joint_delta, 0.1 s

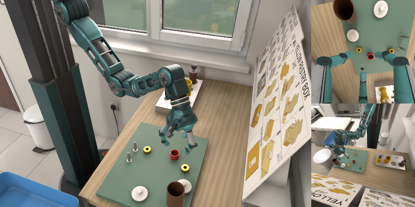R joints 15 42 83 -12 -88 -165, 610 -163 188, -1 0 -100, -83 56 1, 68, tips 0 -42 153, 37 21 153, -37 21 153. Torso joints 740. Base. Camera 793 -720 810, -35 71 -61, 90 44 -1

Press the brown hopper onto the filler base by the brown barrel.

R548553385513570488499i500500500m500500500 B500500500
